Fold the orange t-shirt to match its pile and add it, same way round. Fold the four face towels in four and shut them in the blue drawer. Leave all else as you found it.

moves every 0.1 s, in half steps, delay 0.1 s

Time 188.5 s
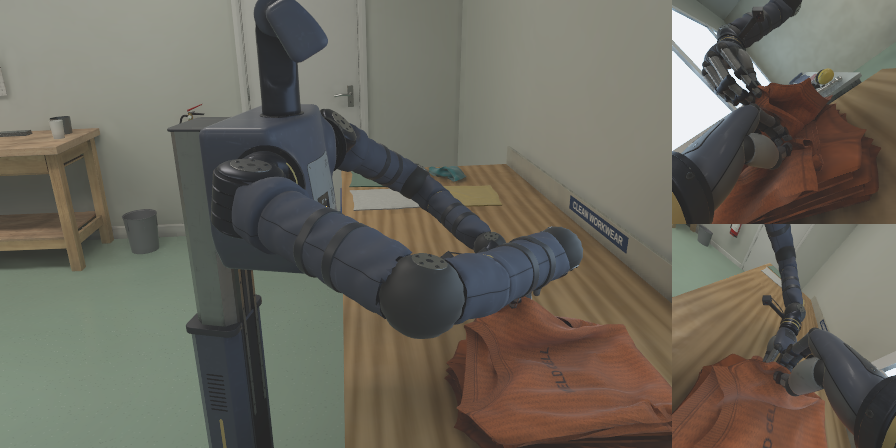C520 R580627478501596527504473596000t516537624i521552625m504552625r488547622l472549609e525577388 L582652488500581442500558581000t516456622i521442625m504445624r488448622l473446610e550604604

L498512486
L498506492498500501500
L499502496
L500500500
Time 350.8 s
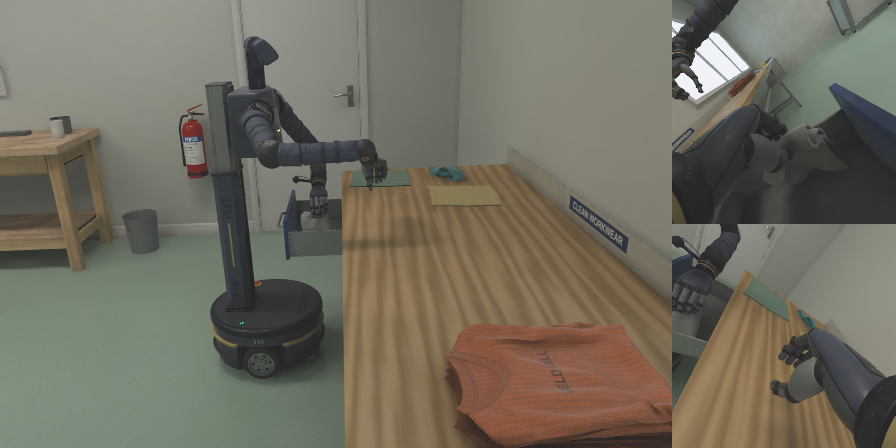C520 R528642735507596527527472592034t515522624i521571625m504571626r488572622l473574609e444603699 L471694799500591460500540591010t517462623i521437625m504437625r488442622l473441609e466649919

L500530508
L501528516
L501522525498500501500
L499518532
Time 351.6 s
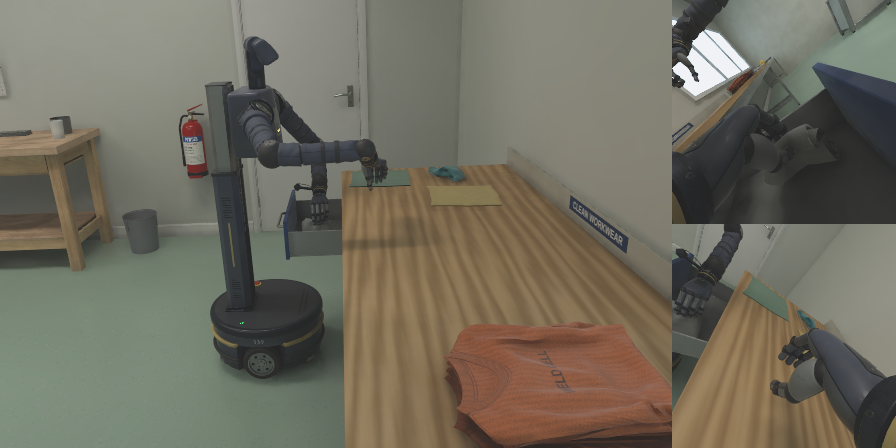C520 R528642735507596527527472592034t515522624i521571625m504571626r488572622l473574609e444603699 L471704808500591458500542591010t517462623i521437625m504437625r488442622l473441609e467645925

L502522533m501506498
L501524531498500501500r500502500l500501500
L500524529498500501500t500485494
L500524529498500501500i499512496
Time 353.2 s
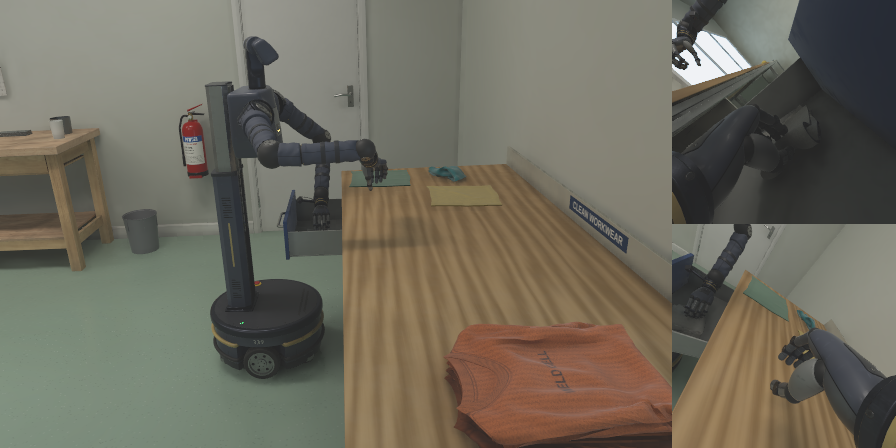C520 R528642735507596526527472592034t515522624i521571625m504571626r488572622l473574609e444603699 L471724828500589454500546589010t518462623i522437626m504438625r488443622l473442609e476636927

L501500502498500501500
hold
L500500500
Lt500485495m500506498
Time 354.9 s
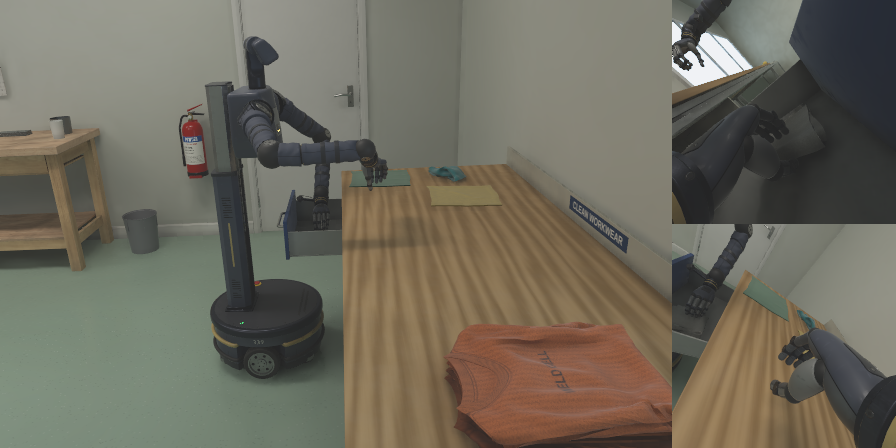C520 R528642735507596527527472592034t515522624i521571625m504571626r488572622l473574609e444603699 L470723831500588453500547588042t515482624i521425625m504424625r487424622l473422610e476635929

L499496504m500498500
L499490504502500499500
L499480504504500501500
L499464504509500502500
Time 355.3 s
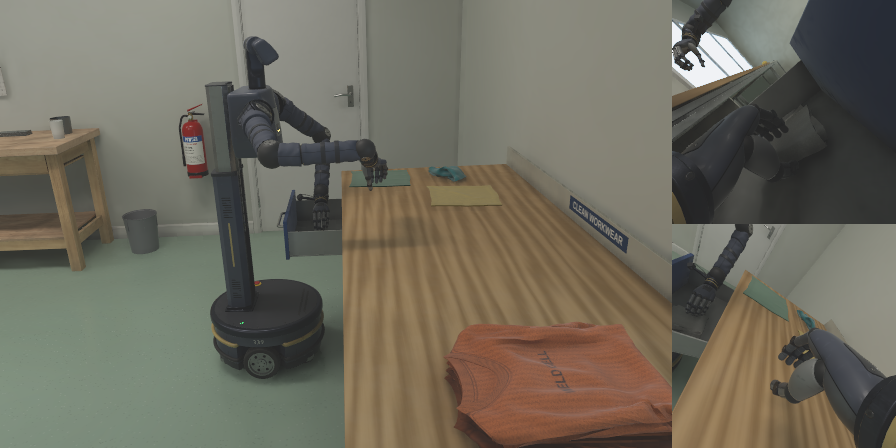C520 R528642735507596527527472592034t515522624i521571625m504571626r488572622l473574609e444603699 L470721832500589454500546589047t515484624i521422625m504422625r487421622l473419610e476634930

L502450506513500500500t500497500i500504500m500504500r500504500l500502500
L501438504516498499500t500495500i500502500m500501500l500504500
L499432504521498500500t500497500i500503500m500503500l500501500
L500430506523498501500t500495500i500502500l500502500
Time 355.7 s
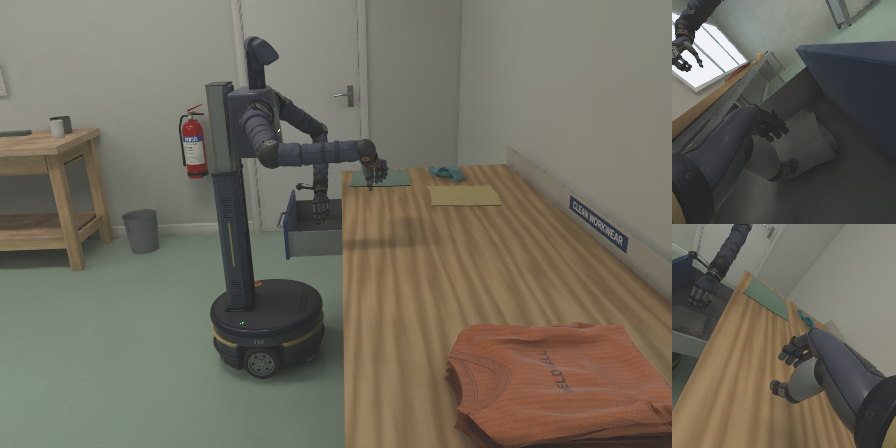C520 R528642735507596527527472592034t515522624i521571625m504571626r488572622l473574609e444603699 L471710834500593464499536593042t515481624i521424625m504424625r487424622l473422610e472630938

L504430505523498501500t501488498i500506499m500504499
L505436503523498499500t500498500i500501500m500501500
L505444503521498500500t500504500
L504460501515498500500
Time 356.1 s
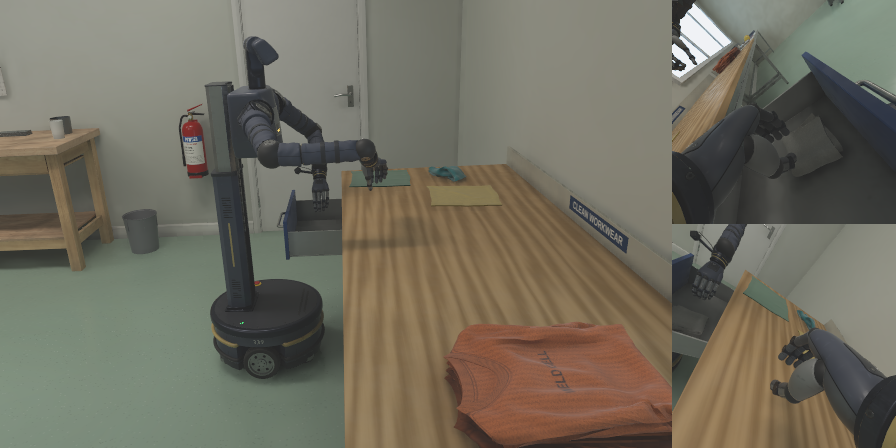C520 R528642735507596527527472592034t515522624i521571625m504571626r488572622l473574609e444603699 L471696835500598481497519598032t515474623i521427625m504427625r487425622l473423610e464631944

L502474501508498500500
L500486500
hold
hold
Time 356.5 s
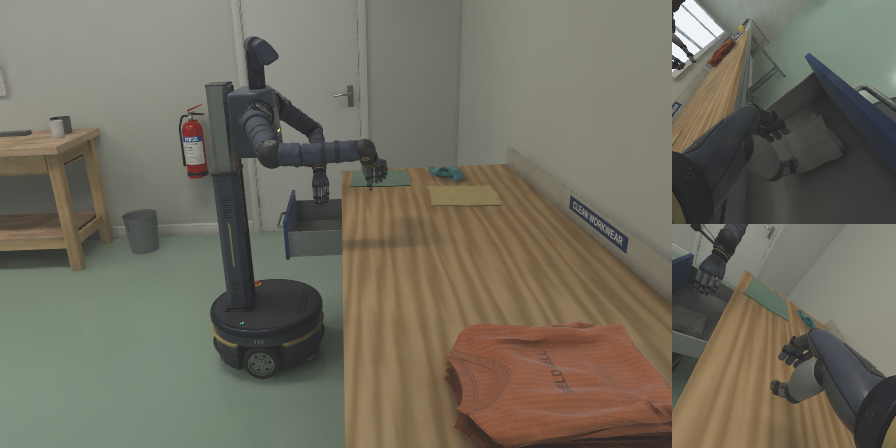C520 R528642735507596527527472592034t515522624i521571625m504571626r488572622l473574609e444603699 L472691836500599486496514599039t515480624i521426625m504426625r487425622l473423610e466630944

hold
R495502510498498501500t500499500i500501500m500501500r500501500l500501500 L501492504498500501500t500499500m500501500r500502500l500503500
R487506521 L500480508496500499500t501492499i500504499m500502499
R479510535498496501500l500501500 L501464516489500499500t500498500i500501500m500501500
R471514550498492501500 L501450525485500500500t500491499i500505500m500502500
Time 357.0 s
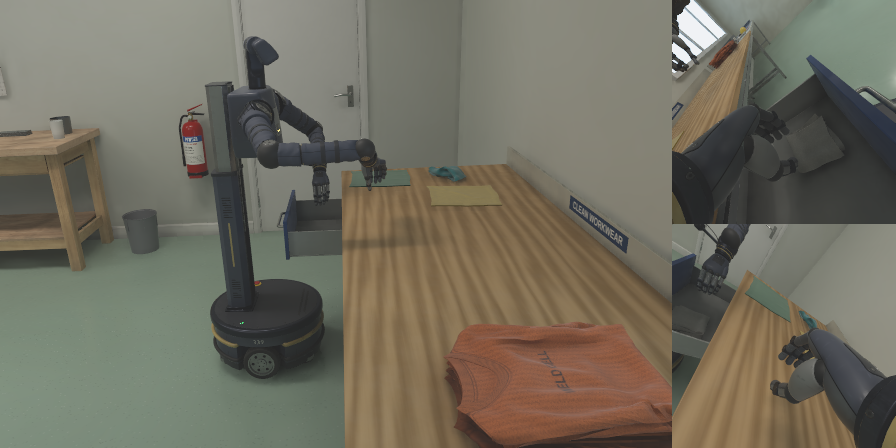C520 R527643737507596526526473593035t515522624i521572625m504572626r488572622l473574609e443603699 L472689836501599485496515599037t515479624i521427625m504427625r487426622l473425610e465628945

R467518562496490501500 L503442530484500501500t500500501i500500501m500500501
R466520569496490501500 L507440536484500501500t500503501
R469518572496490501500 L508444539481502499500i500498500
R470516574496490501500e502502501 L508452539481502499500
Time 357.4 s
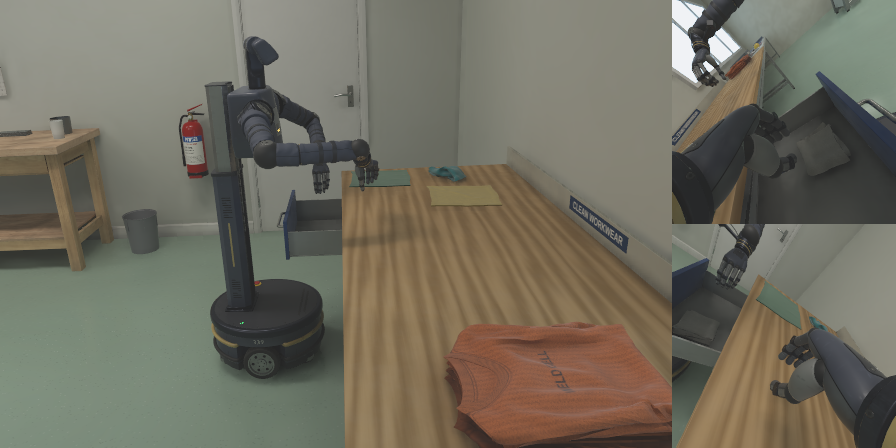C520 R520647750505597524520476595036t515521624i521572625m504572626r488573622l473574609e440603698 L473676842501596473496527596032t515475624i521429625m504428626r487427622l473425610e461617955

R474516575498490501500e509504503 L510460541484500501500
R480514573498490501500 L513468542485498500500
R483510574496492501500 L518474545
R486508577496492501500 L520478546500500500500
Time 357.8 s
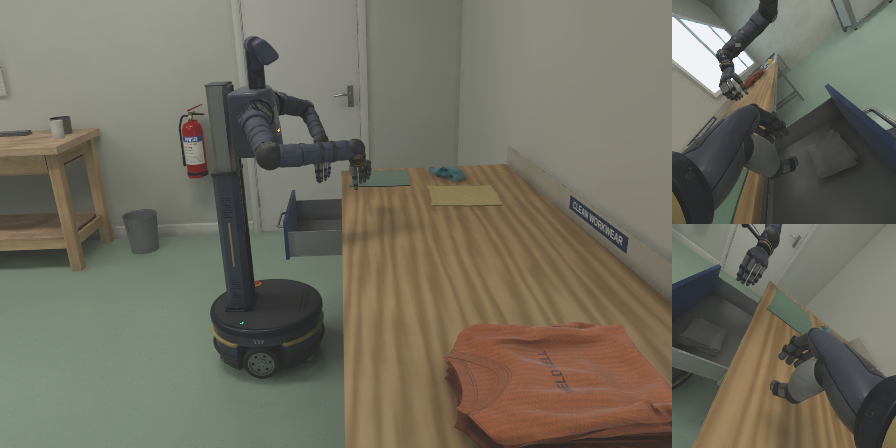C520 R515650766502598521513479597036t515521624i521572625m504572626r488573622l473574609e443605699 L475667851502592461497539592036t515478624i521428625m504428626r487427622l473425610e454604963

R490508576496494499500 L523480549502502501500
R490508572494496500500 L527482548502502501500
R495502545 L517488530
R498500515 L505496511
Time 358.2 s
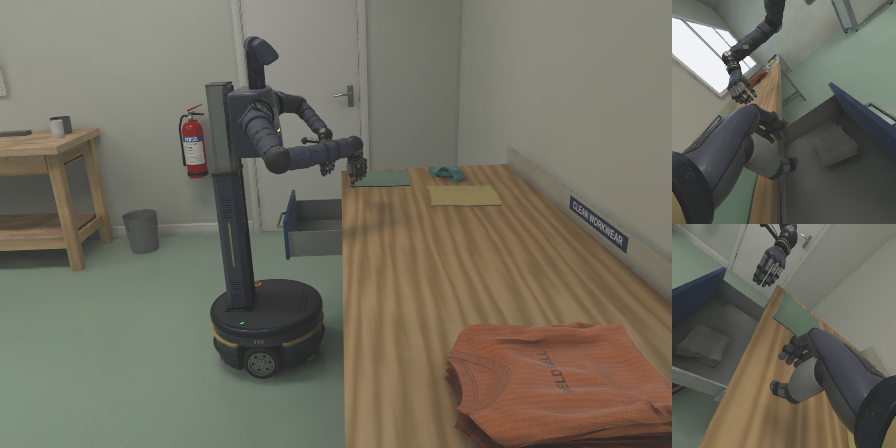C520 R512652782501599517509483598036t515521624i521572625m504572626r488573622l473574609e449610703 L480662862501592462497538592036t515479624i521428625m504428626r487427622l473425610e446599967

hold
hold
R500500500
hold
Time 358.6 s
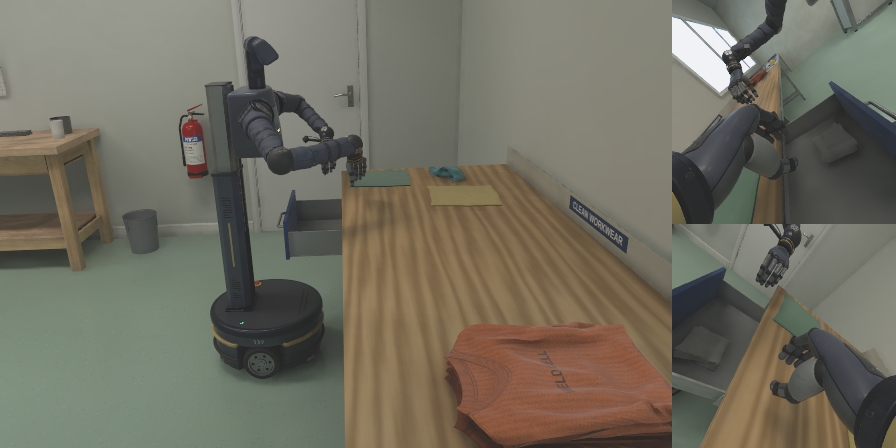C520 R511652784501599517508483598036t515521624i521572625m504572626r488573622l473575609e450610703 L481662863501592462497538592036t515479624i521428625m504428626r487427622l473425610e445598967

hold
R501500502
hold
R500500500
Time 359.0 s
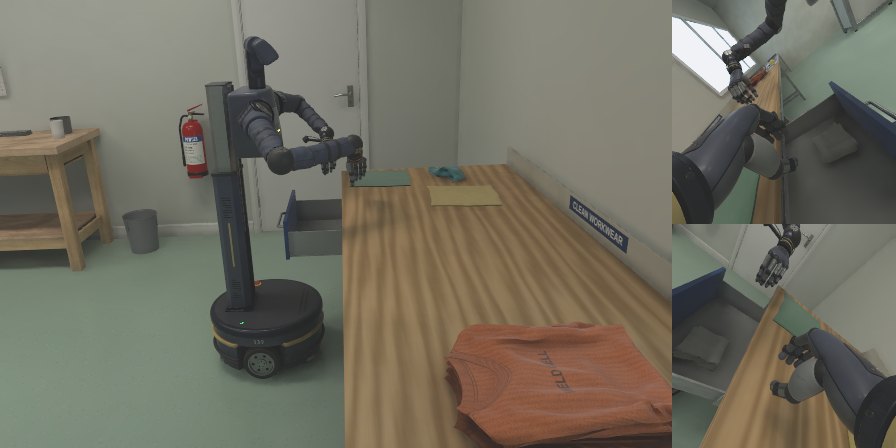C520 R512652784501599517508483598036t515521624i521572625m504572626r488573622l473575609e451610703 L481662863501592462497538592036t515479624i521428625m504428626r487427622l473425610e445598967

hold
hold
R496502535498498501500 L516494524502500499500
R494506569496496501500 L531488549504500501500
R494506583494496500500 L541486561504500501500
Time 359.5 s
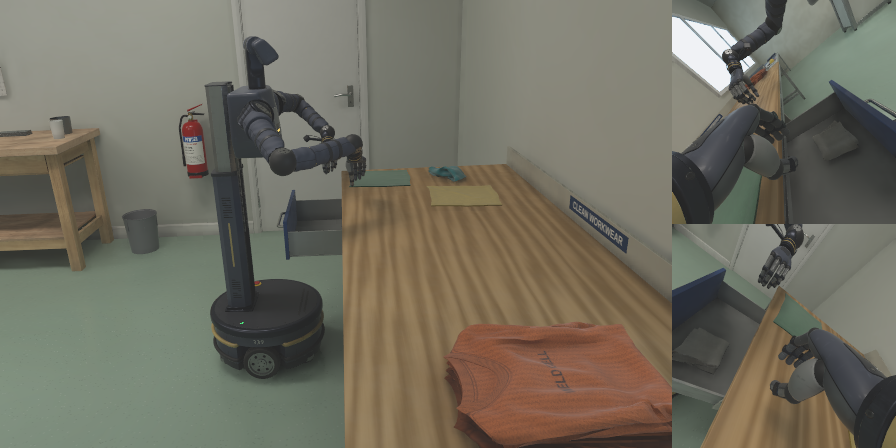C520 R511653789500599516507484598036t515521624i521572625m504572626r488573622l473575609e452611704 L483661867501593463497537593036t515479624i521428625m504427626r487427622l473425610e444598967

R496506583494496500500e555514538 L543488560
R497506580494496500500 L540492557504500499500
R497506580494496500500 L540494555506500500500
R499510580 L541496552511500501500
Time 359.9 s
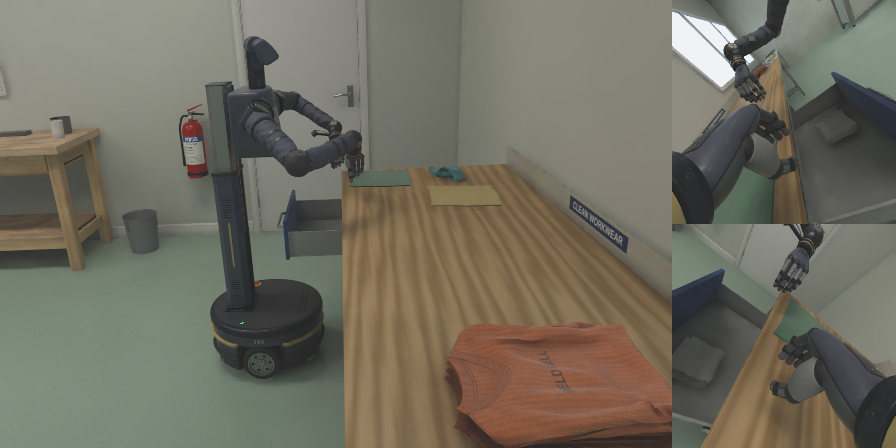C520 R510654807500599511504489599036t515521624i521572625m504572626r488573622l473575609e464615713 L492659880501594466497534594036t515479624i521428625m504427626r487427622l473425610e440594969

R501510579496498499500 L540500551515502500500
R501512579496498499500 L540502549519502501500
R502514577498498499500 L539502547521502500500
R502516577498498501500 L541504546521502500500
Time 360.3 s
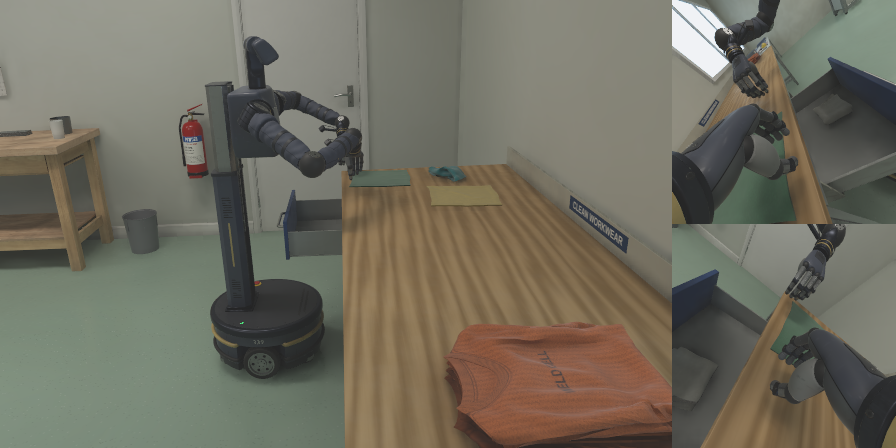C520 R510657824500600507503493600036t515521624i521572625m504572626r488573622l473575609e475620725 L500659891500597477498523597036t515479624i521428625m504428626r487427622l473425610e441594969

R502516577496498501500 L543506546521502500500
R503516572496498499500 L540508542519502501500
R504514563498498499500 L536508535516502499500
R503510545 L526508525513502500500
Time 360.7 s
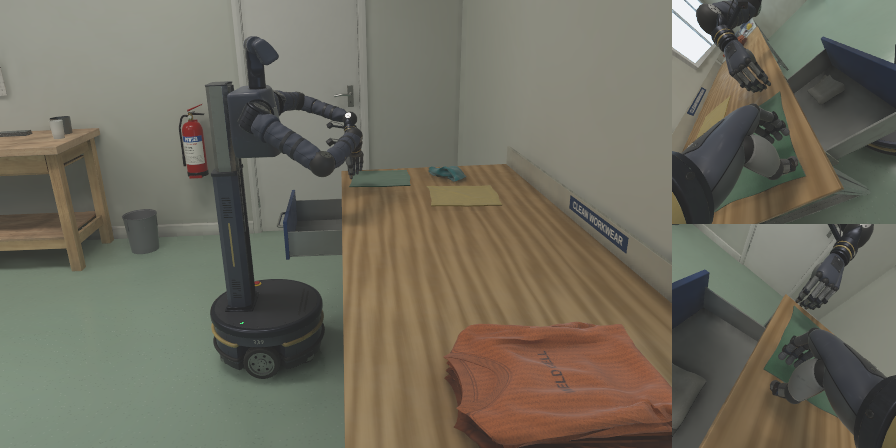C520 R510661840499600505501495600036t515521624i521572625m504572626r488573622l473575609e483623740 L509660902500600491499509600036t515479624i521428625m504428626r487427622l473425610e446595967

R502506527 L517504516508502500500
R500504513499500498500 L506502507
L501500502502500499500
hold
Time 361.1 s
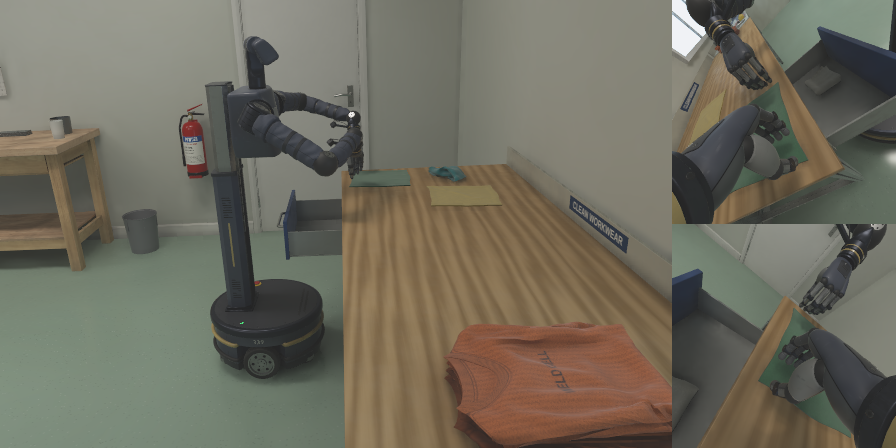C520 R511662846500600504501496600036t515521624i521572625m504572626r488573622l473575609e486625746 L512661905500600496500504600036t515479624i521428625m504427626r487427622l473425610e449595966

hold
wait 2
R501498498
hold
R499500498
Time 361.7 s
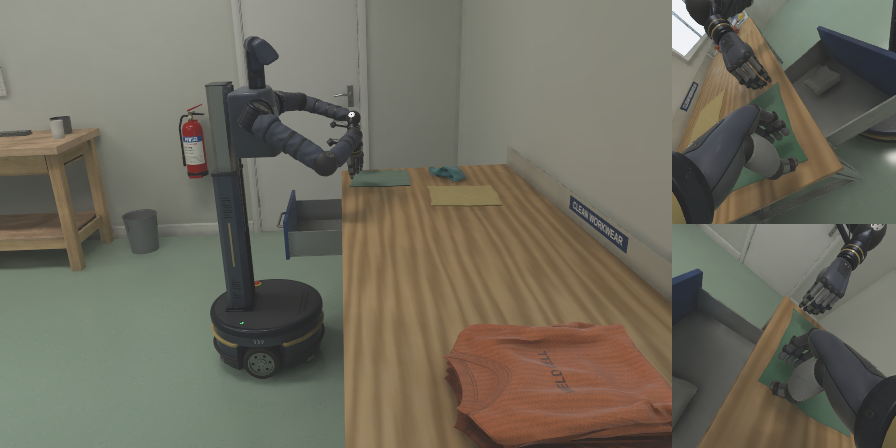C520 R511662846500600504501496600036t515521624i521572625m504572626r488573622l473575609e486625746 L512661905500600496500504600036t515479624i521428625m504427626r487427622l473425610e449595966

hold
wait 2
R500508500 L502508499
R502518501 L504518499
R504532501 L506534500
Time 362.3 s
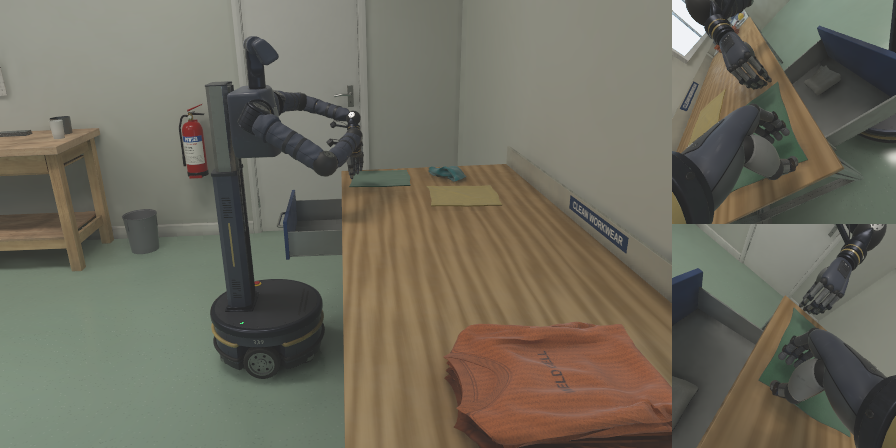C520 R511663845500600504501496600036t515521624i521572625m504572626r488573622l473575609e486625746 L512662905500600496500504600036t515479624i521428625m504427626r487427622l473425610e449596966

R505540503e495510504 L508542500
R504536501 L506536500
R502524501 L506524500
R500516500 L502516499
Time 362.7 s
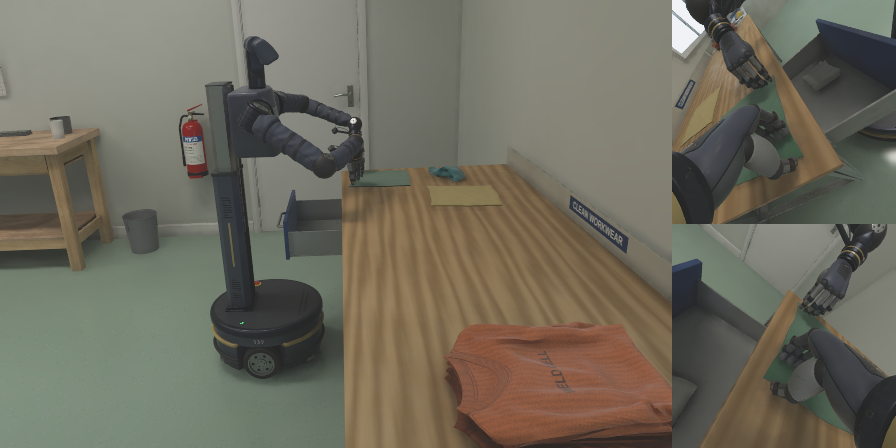C520 R512670846500600504501496600036t515521624i521572625m504572626r488573622l473575609e485627747 L514670905500600496500504600036t515479624i521428625m504427626r487427622l473425610e451598965

R500510500 L500510500
R500508500 L500508500
R500506500t500501500m500499500r500497500l500498500 L500506500t500499500m500501500r500503500l500503500
R500506500t500506499i500498500m500498500r500494500l500494500 L499504498t500494499i500502500m500502499r500506500l500506500
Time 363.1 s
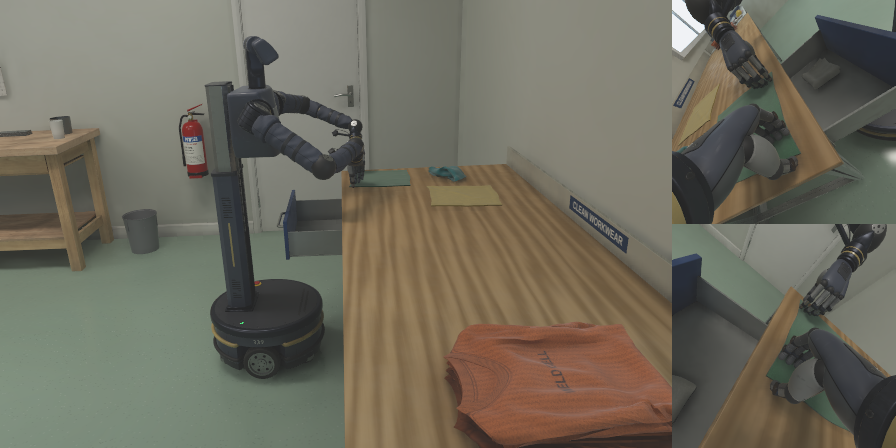C520 R512672846500600504501496600035t515521624i521572625m504572625r488573622l473575609e484628747 L514672905500600496500504600036t515479624i521428625m504427626r487427622l473425610e452599964

R501506502t501512498i500495499m500497499 Lt501488498i500505499m500504499
R501506504t501518496i500492498m500495499 L501504496t501482496i499508499m500505499
R501504504t501515496i500492498m500495499r500498500l500498500 L501504496m500505499r500502500
R499504504t501510497i500493498m500495499r500497500l500497500 L501502496t500490497i500507499m500505499r500503500l500502500
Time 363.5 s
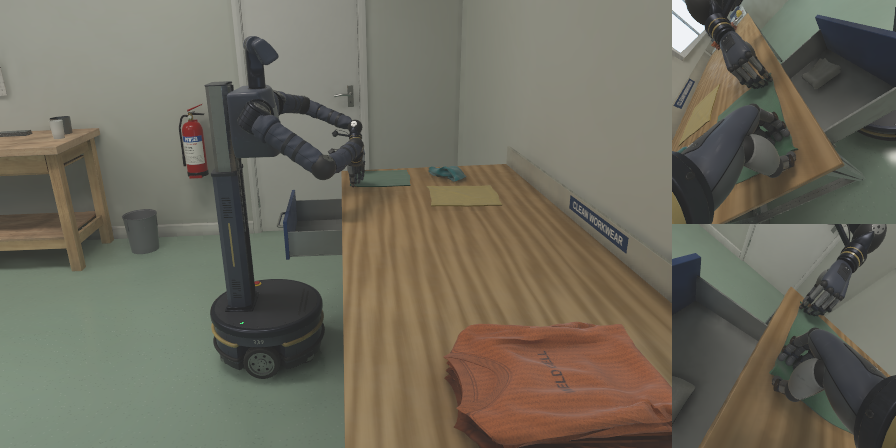C520 R512673847500600505501495600022t516532623i521568625m504569624r488567622l473569609e484628748 L514673904500600496500504600022t516468623i521431625m504430624r488432622l473431610e452600964

Ri500494500r500497500l500497500 L499502498t500494499i500506499m500505500r500504500l500504500
R501502502t500503500m500496500r500497500l500497500 L499502498t500496499i500506499
R501502504i499496500l500498500 L499502498i500505499m500504500r500503500l500503500e506496498
R499502504t500503500i499495499m500496500r500497500l500497500 L499502496t500497499i500505499m500504499r500503500l500503500e506496498
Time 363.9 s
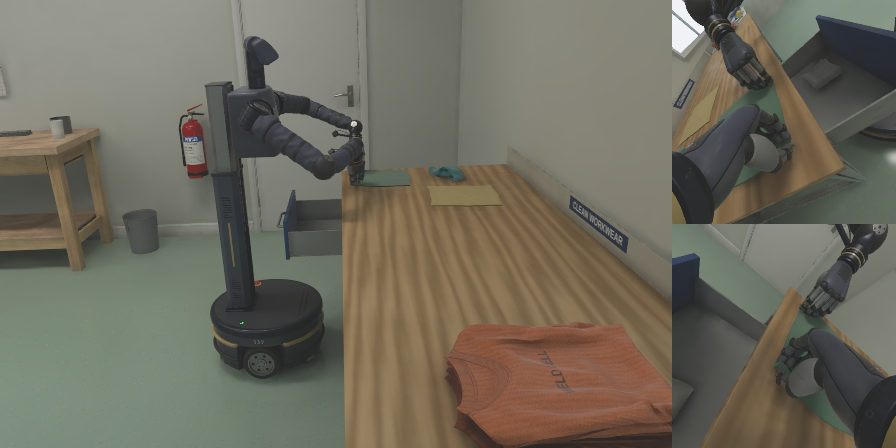C520 R512673848500600505501495600008t517541620i521562624m504565624r488564622l472566609e484629748 L514673903500600496500504600007t516458620i521437624m504435624r488436622l473434610e453600964

Rt500504499i500495499m500496500r500497500l500497500 L501504496t500497499i500505499m500504499r500503500e504498499
R501504502t500505499r500497500l500497500 Ll500502500
R499504504i500495499m500496500r500497500l500497500 L499502498t501496499r500502500l500502500
R499504504t500506498 L499502496i500503499m500502500
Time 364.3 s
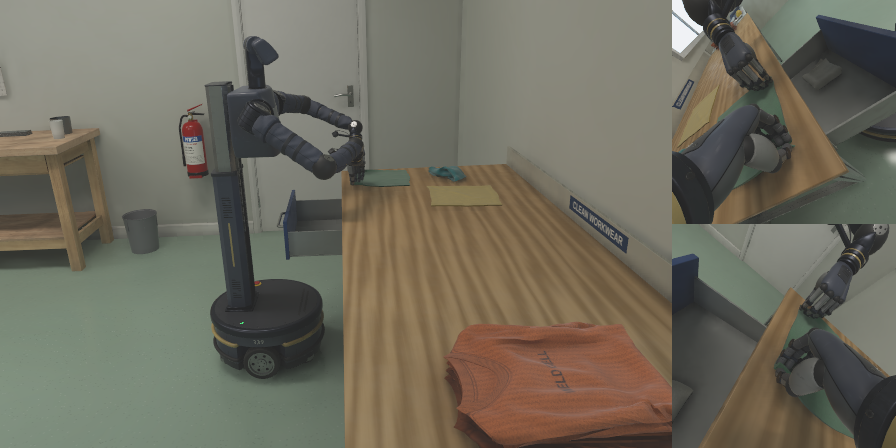C520 R512673849500600505501495600004t516542621i521560624m504562624r488560622l472562609e485629749 L514673902500600496500504600003t516457620i521441624m504439623r488439622l473437610e453599964

R499504504i500495499m500497500r500498500l500498500 L501502496i500504499m500502500
R501504504t500507498i500494499r500498500l500498500 L500502494t501496499m500502500r500501500l500501500
R501504504m500498500 Lt501495499m500502500r500501500
Rt501508497m500498499r500498500l500498500 Lr500502500l500502500
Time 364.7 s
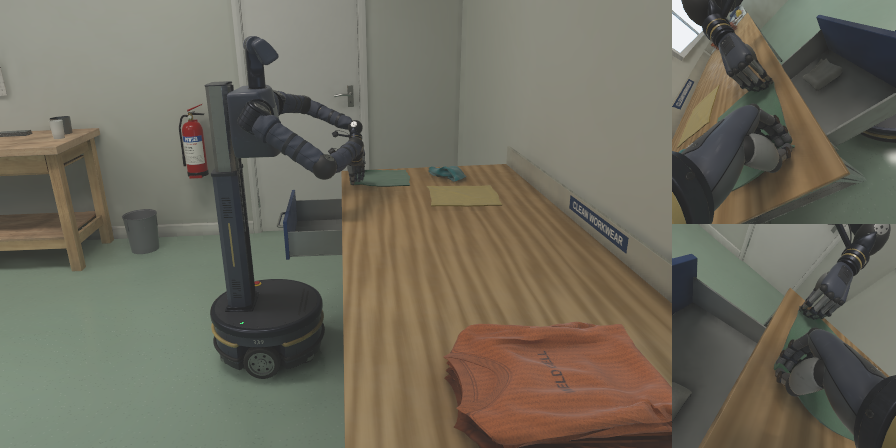C520 R512673850500600504501496600002t516542621i521558624m504558624r488558622l472560609e485629750 L514673901500600496500504600001t516457620i521442623m504440623r488441622l473439610e454599964

Rt501509497i499494498m500498500r500498500l500498500 Lt501494498i500504499m500502500
Rm500498500
Lm500502500r500501500l499501500
Rt501510497i500493498m500497500r500499500l500499500
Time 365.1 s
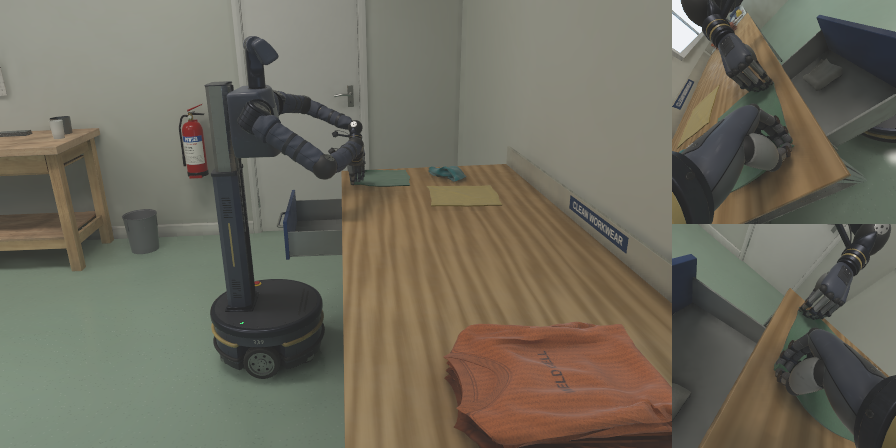C520 R512673850500600504501496600001t516542622i520558625m504557624r488555622l472557609e485629750 L514672901500600496500504600000t516456621i521443623m504442624r488443622l473441610e454599964

Lt501495499m500502500r500501500l500501500
Rr500499500l500499500 Li499504500
Rt501511496i500492497m501497499r500498500l500499500 L500504500i499504499m500502499r500501500l500501500
Rl500499500 Lt501495498i500505499m500503499r500502500l500502500
Rm500496499l500499500 Lm500504499
hold
Lt501494498
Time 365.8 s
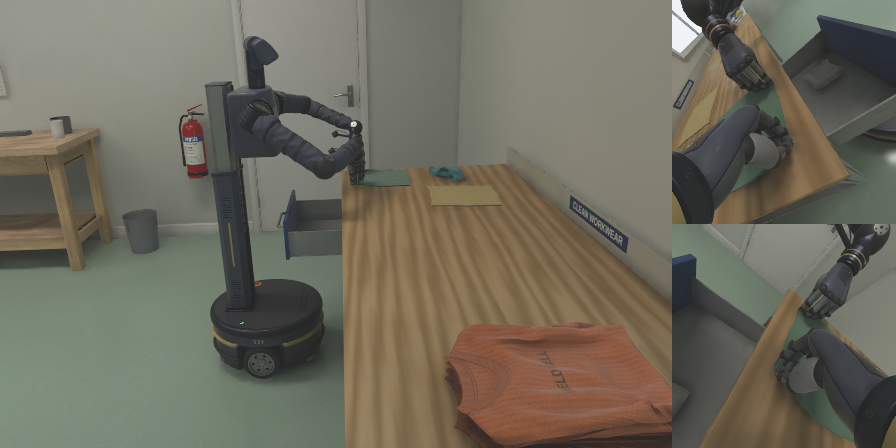C520 R512673850500600505501495600000t516542622i521558625m504556625r488553622l472555609e485629750 L514672901500600496500504600000t516454621i521445624m504443624r488445622l473443610e454599964

Lr500501500l500501500
R498504501 L500502500
R499498498501500502500 L501496502498500501500i499505498
R499488496504500501500 L501488504496500499500
R498474494509500502500l500499500 L499472504492500500500m500504499r500501500l500501500
R498462494513500500500i499491498 L499460504488500502500
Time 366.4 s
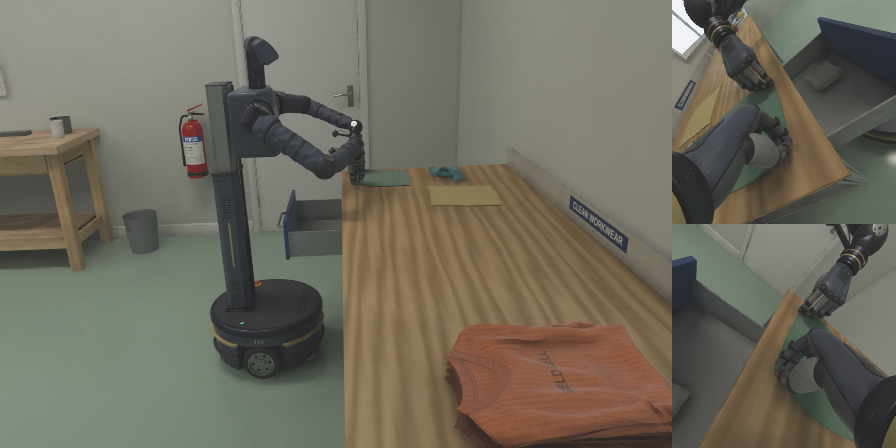C520 R512671850500600506501494600000t516543622i521558625m504556625r488553622l472555609e485629750 L514671901500600494500506600000t516453621i521445624m504444624r488446622l473444610e453599964

R500466494510500499500 L499466504489500499500
R499478496506500500500t501511496i499491497 L501478504494500500500t501493497i500506498
R501490498t501512496m501496499r500499500l500499500 L501490502496500501500
hold
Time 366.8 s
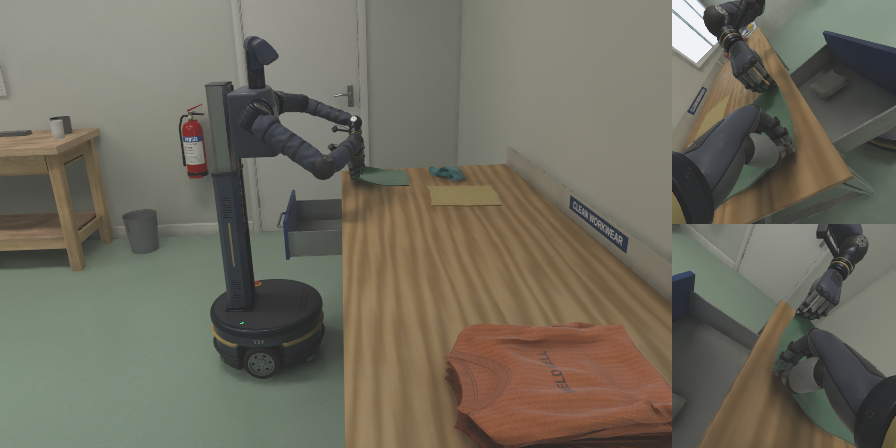C520 R512665849500599513501487599000t516542622i521557625m504556625r488553622l472554609e484628746 L514664902500599487500513599000t516453621i521444624m503445624r488447622l473445610e451597965

hold
Ri500490497m500496498r500499500
R500498500502500499500 L500498500
R499490498504500499500t501512495 L500492500498500501500
R499482496506500500500m500495498r500499500l500499500 L500482500494500500500
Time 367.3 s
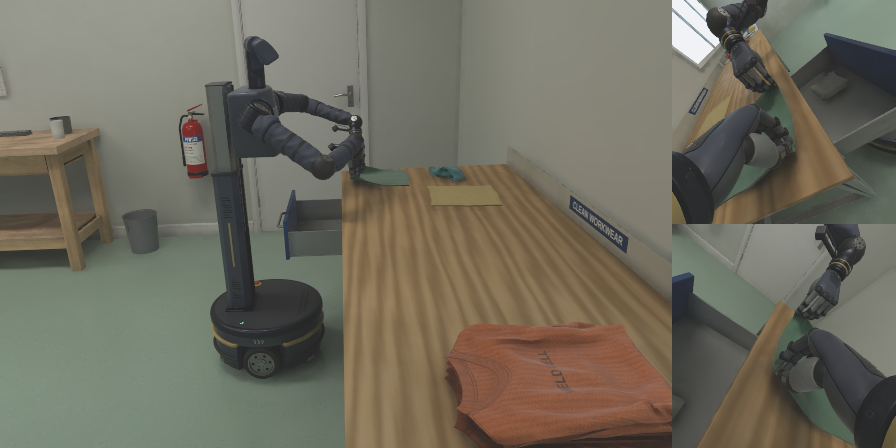C520 R512664849500599514501486599000t516543623i522557626m504556625r488551622l472553609e484628746 L514664902499599486500514599000t516453621i521444624m503445624r488447622l473445610e451597965

R500466492511500501500 L498466499489500499500
R500454487513500500500 L498452499485500500500
R499444484516500499500i499490496 L498442499484500501500
R499438484519500501500 L497438497481500499500
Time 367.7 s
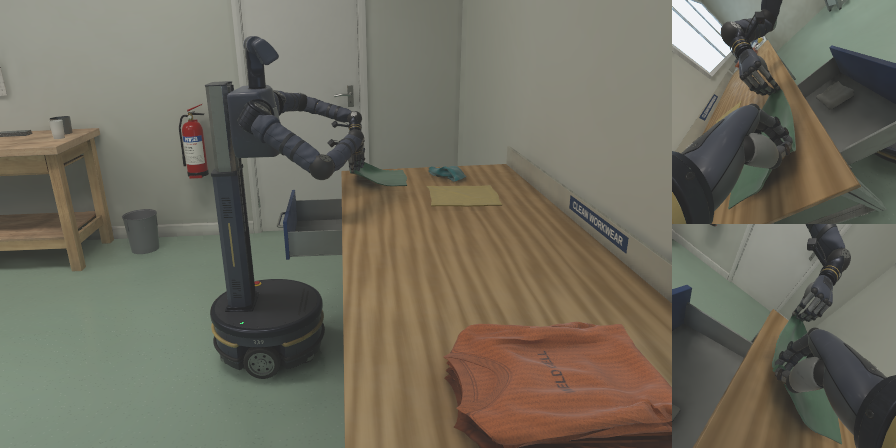C520 R512656847500598522501478597000t516543623i522557626m504556625r488550622l472552609e483627743 L514656901500597478500522597000t516453621i521444624m503445624r488447622l473445610e449596966

R499436482519500501500 L496438495479500500500m501503499
R499436482519500501500 L498438494479500500500
R499436482515500500500 L498438492485500500500
R501438481508500500500e502476479 L497438489r500501500
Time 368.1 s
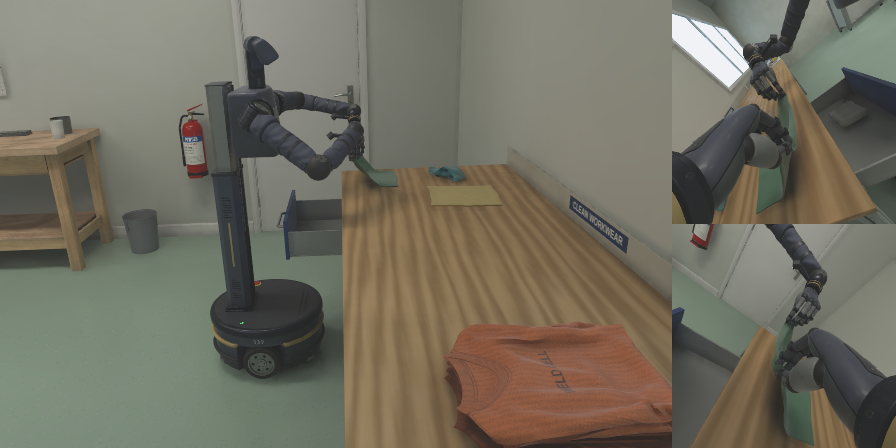C520 R512642844500593536501464593000t516543623i522557626m504556626r488550622l472552609e480626736 L514642900500593464500536593000t516453621i521444624m504445625r488447622l473445610e445594968

R499436482506500500500 L496436487496500501500
R498436480 L495438485496500501500
R498436480504498501500 L497438482496500501500
R500438479 L496438480496500501500e502484501
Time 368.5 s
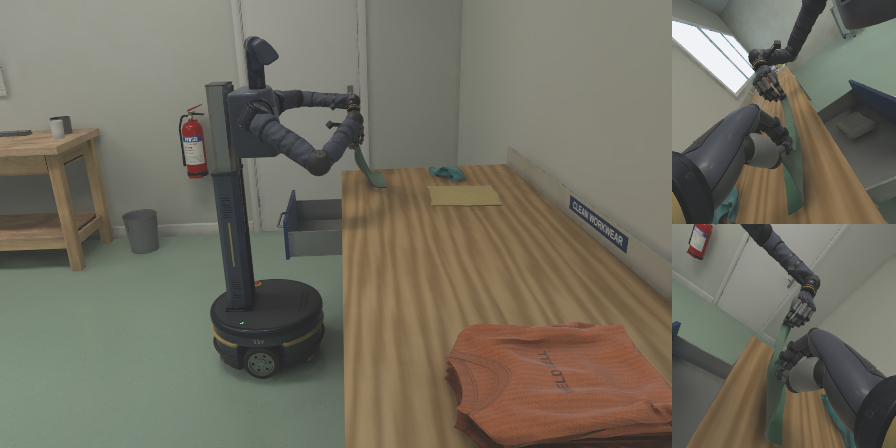C520 R512628840500592540501460592000t516543623i522557626m504556625r488550622l472552609e481620732 L513628897500592461500539592000t516453621i521444624m504445625r488448622l473445610e444592968

R500438479504500501500 L496438478496500499500
R499438477 L495440476496500499500
R498442480502500499500 L495446476496500501500
R499450482502500499500 L496452478496500501500
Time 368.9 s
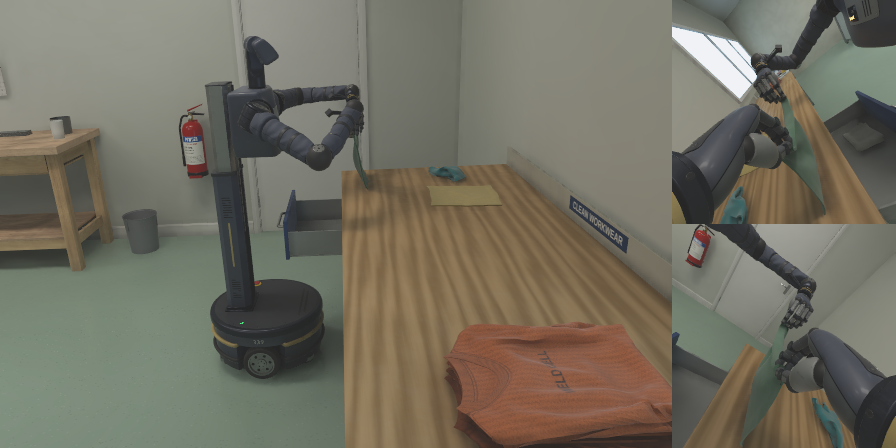C520 R512614835500591542501458591000t516543623i522557626m504556626r488550622l472552609e481615730 L512614892500591458500542591000t516453621i521444624m504445625r488448622l473445610e445589968

R500464485502500501500 L497464484
R502476491502500501500 L499478490
R501490496 L498490494
hold
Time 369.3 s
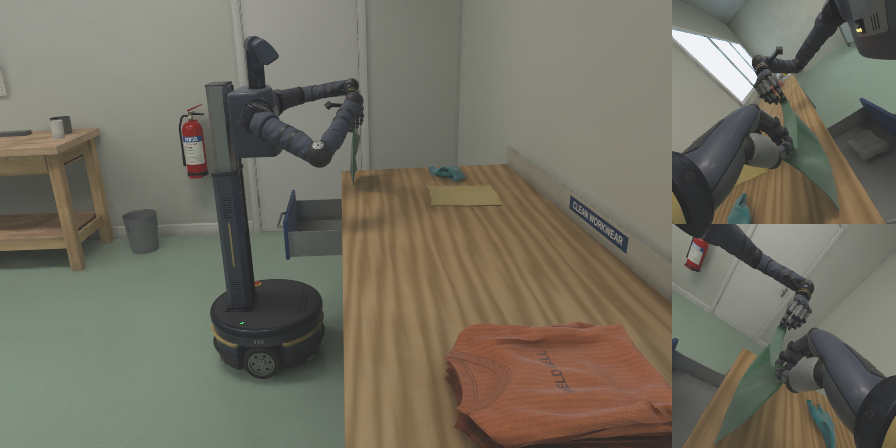C520 R512607832500590544501456590000t516543623i522557626m504556626r488550622l472552609e482612728 L511608889499590457500543590000t516453621i521444624m504445625r488448622l473445610e447588967

hold
hold
hold
hold
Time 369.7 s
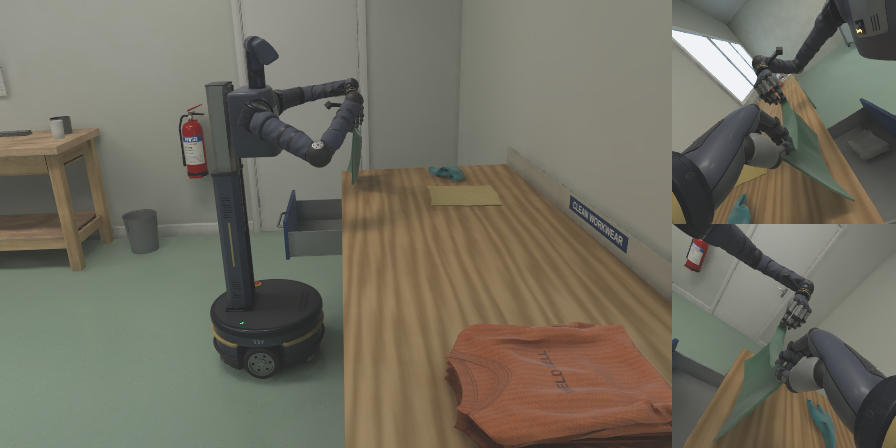C520 R512607832499590544501456590000t516543623i522557626m504556626r488550622l472552609e482611728 L511608889500590457500543590000t516453621i521444624m504445625r488448622l473445610e447588967

hold
hold
hold
hold
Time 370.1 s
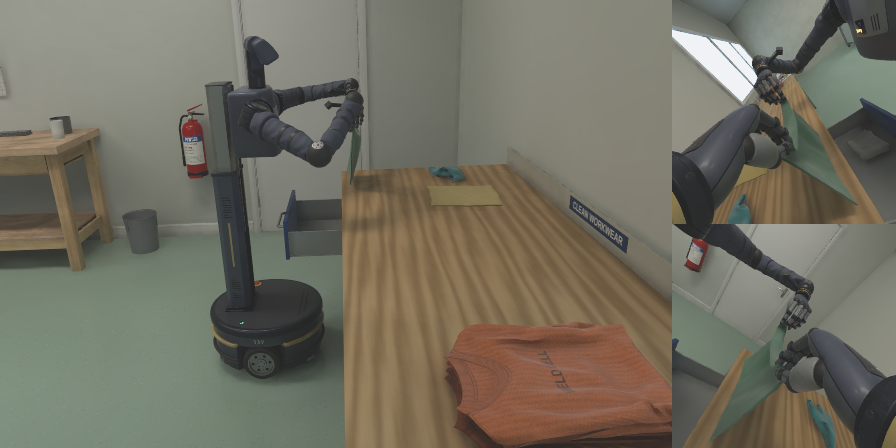C520 R512607832499590544501456590000t516543623i522557626m504556626r488550622l472552609e482612728 L511608889499590457500543590000t516453621i521444624m504445625r488448622l473445610e447588967

hold
hold
hold
hold
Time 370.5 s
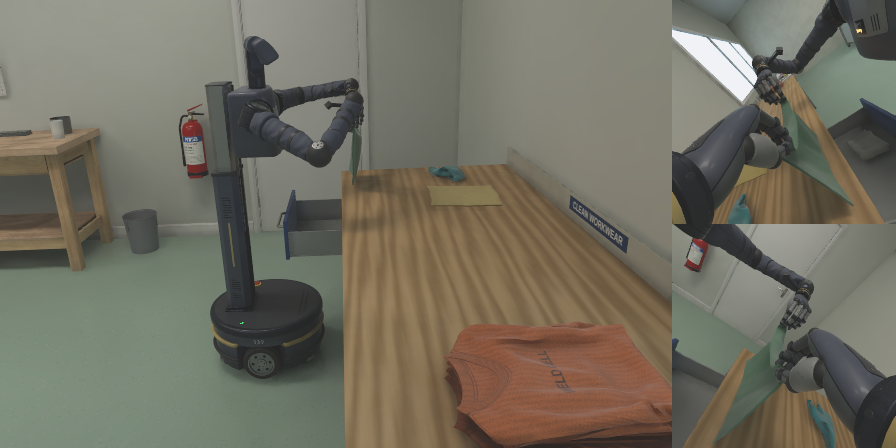C520 R512607832499590544501456590000t516543623i522557626m504556626r488550622l472552609e482612728 L511608889499590457500543590000t516453621i521444624m504445625r488448622l473445610e447588967

hold
hold
hold
hold
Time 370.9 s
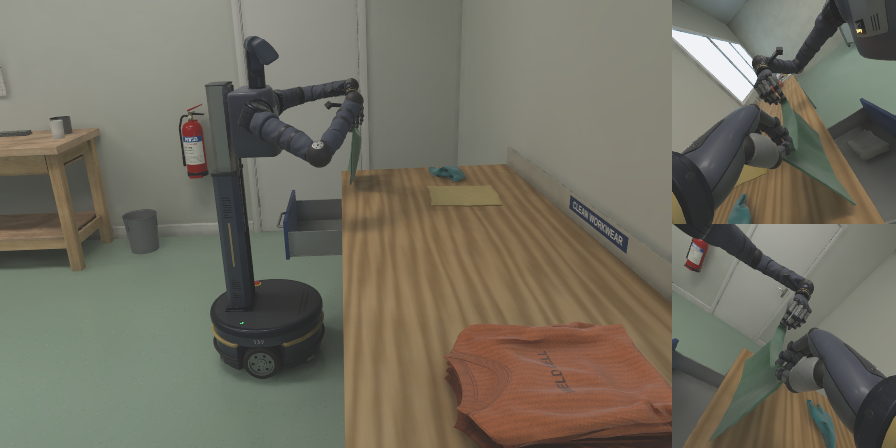C520 R512607832499590544501456590000t516543623i522557626m504556626r488550622l472552609e482612728 L511608889499590457500543590000t516453621i521444624m504445625r488448622l473445610e447588967

hold
hold
hold
hold
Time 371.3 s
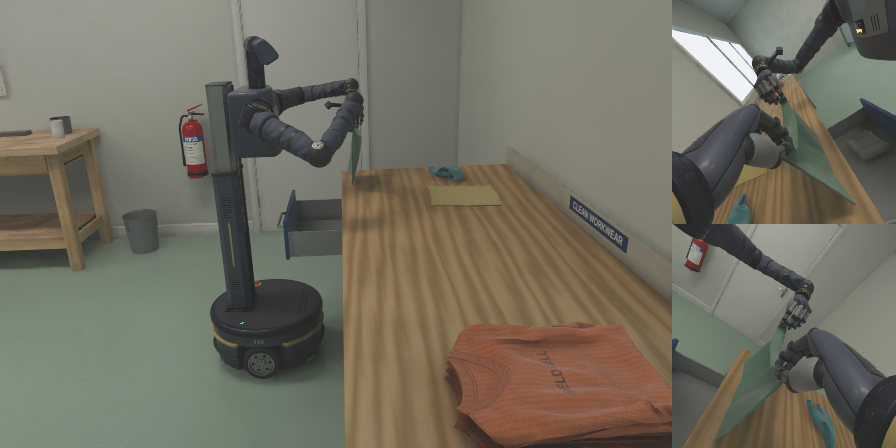C520 R512607832499590544501456590000t516543623i522557626m504556626r488550622l472552609e482612728 L511608889500590457500543590000t516453621i521444624m504445625r488448622l473445610e447588967

hold
hold
hold
hold
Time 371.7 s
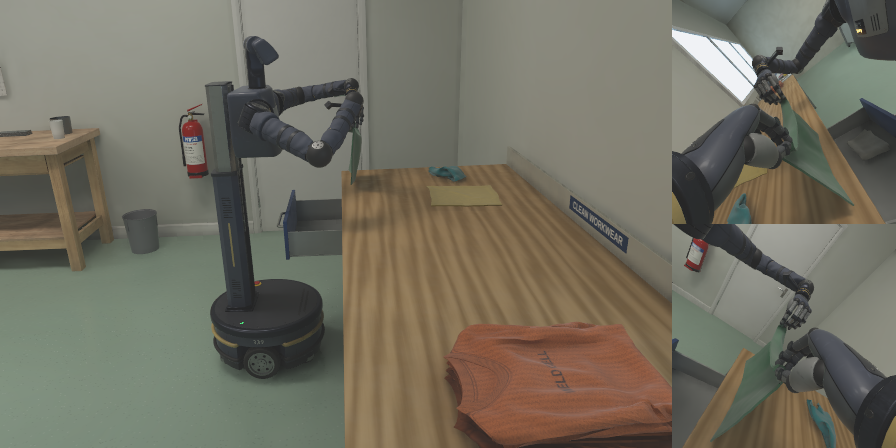C520 R512607832499590544501456590000t516543623i522557626m504556626r488550622l472552609e482612728 L511608889500590457500543590000t516453621i521444624m504445625r488448622l473445610e447588967

hold
hold
hold
hold
